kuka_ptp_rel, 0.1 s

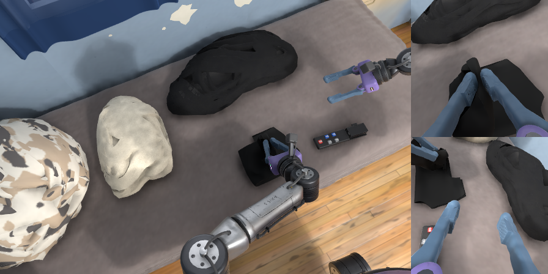R joints 47 38 -36 63 -81 66 -67, 649 -269 183, 35 74 -57, 91 -42 0, 60. L joints 66 9 -100 84 9 -69 -86, 588 -27 118, 81 -9 -57, -11 -99 0, 7. Torso joints 144. Camera 331 257 953, 40 -12 -91, -41 -91 -6

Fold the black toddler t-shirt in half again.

L: PTP_REL {A1 -1.05, A2 -1.91, A3 -0.56, A4 -2.95, A5 -0.85, A6 1.81, A7 0.09}
L: GRIP(6.0)
